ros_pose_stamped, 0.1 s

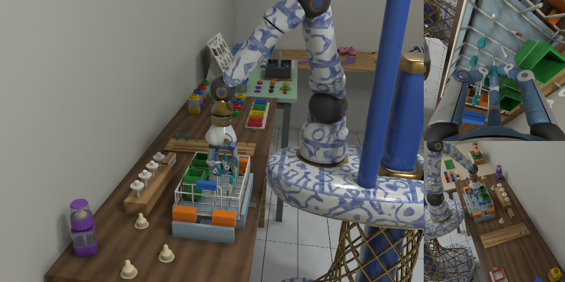R 360 150 117, 3 2 -100, 100 4 3, 7, tips 0 -12 147, 12 7 147, -8 5 147. Base. Camera 121 1182 686, 23 -88 -41, -97 -24 -1
pose: {position: {x: 0.3601, y: 0.1503, z: 0.1174}, orientation: {x: 0.693, y: 0.721, z: 0.019, w: 0.004}}
gripper: {position: 0.0071}
thumb: {thumb_x: 0.0000, thumb_y: -0.0118, thumb_z: 0.1466}
index: {index_x: 0.0122, index_y: 0.0068, index_z: 0.1472}
middle: {middle_x: -0.0076, middle_y: 0.0047, middle_z: 0.1466}
base: {forward: 0.0000, left: 0.0000, turn_left: 0.000}

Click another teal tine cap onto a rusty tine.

pose: {position: {x: 0.3601, y: 0.1504, z: 0.1174}, orientation: {x: 0.693, y: 0.721, z: 0.019, w: 0.004}}
gripper: {position: 0.0092}
thumb: {thumb_x: 0.0000, thumb_y: -0.0138, thumb_z: 0.1456}
index: {index_x: 0.0126, index_y: 0.0063, index_z: 0.1468}
middle: {middle_x: -0.0086, middle_y: 0.0057, middle_z: 0.1456}
base: {forward: 0.0000, left: -0.0001, turn_left: 0.000}
